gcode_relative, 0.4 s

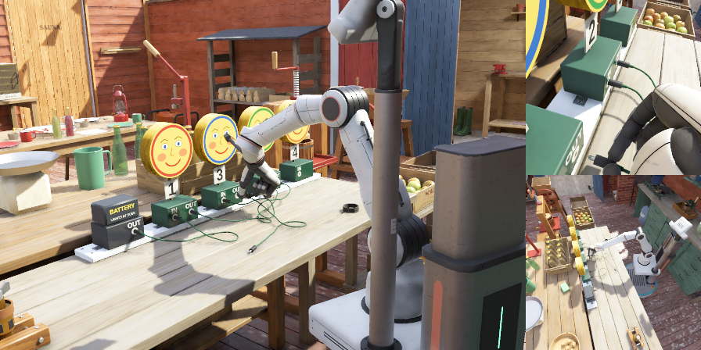R 769 38 48, 37 25 -90, 29 -95 -14, 0, tips 24 51 155, 26 77 157, 9 64 89, -14 61 79, -31 59 72. Base. Camera -825 866 609, 84 -47 -26, -50 -87 -3

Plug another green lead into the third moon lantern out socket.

G91 G1 X11.9 Y5.7 Z1.3 A-0.3 B1.2 C0.0 S0.0
M100 (thumb) 0.1 2.3 -0.3
M100 (index) 0.5 -1.5 -0.5
